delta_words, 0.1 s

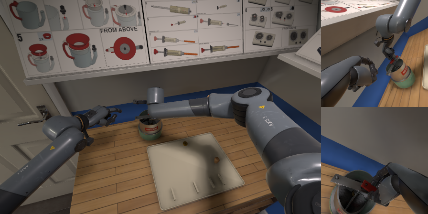R -31 572 608, -2 100 1, 9 0 100, 14, tips 17 31 123, 25 62 125, 6 62 124, -13 42 57. L -221 493 460, 19 90 39, -41 43 -80, 0, tips 35 -77 94, 29 -110 121, 6 -40 65, -13 -37 60. Base. Camera 742, 0 66 75, 100 0 0

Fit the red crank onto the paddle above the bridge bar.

R down 6 close 14t503524491i499486495m500488495r500500500 L right 0t500500500i500500500m500500500r500500500 B500500500
